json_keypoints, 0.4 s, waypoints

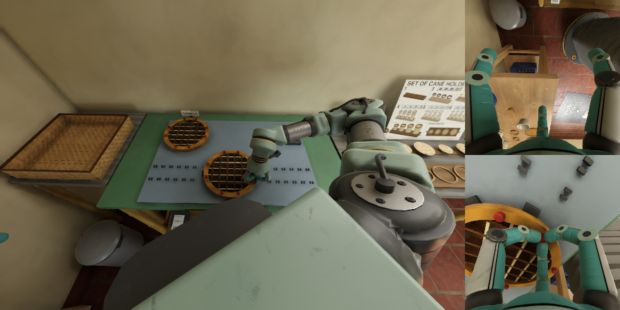R 324 -291 46, 0 0 -100, -85 53 0, 7, tips 0 -11 132, 10 6 132, -11 6 131. L 358 402 317, 0 0 -100, 0 -100 0, 142, tips 0 82 147, 71 -41 147, -71 -41 147. Base. Head -30 53. Camera 88 -37 645, 52 -31 -80, -51 -86 0
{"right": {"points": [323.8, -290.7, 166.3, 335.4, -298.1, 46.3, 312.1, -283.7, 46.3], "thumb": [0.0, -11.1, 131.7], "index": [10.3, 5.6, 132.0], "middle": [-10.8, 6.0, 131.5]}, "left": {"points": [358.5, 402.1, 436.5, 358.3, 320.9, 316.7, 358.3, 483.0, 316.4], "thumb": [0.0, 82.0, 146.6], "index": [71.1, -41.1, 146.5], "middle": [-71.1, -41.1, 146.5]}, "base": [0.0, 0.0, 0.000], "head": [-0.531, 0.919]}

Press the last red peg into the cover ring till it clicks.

{"right": {"points": [323.3, -290.5, 155.3, 331.7, -295.9, 35.3, 314.7, -285.4, 35.3], "thumb": [0.0, 2.5, 121.8], "index": [-8.8, -5.3, 115.1], "middle": [8.0, -5.0, 115.0]}, "left": {"points": [358.4, 401.3, 436.8, 358.3, 320.1, 316.9, 358.3, 482.2, 316.7]}, "base": [0.1, 0.0, 0.000]}
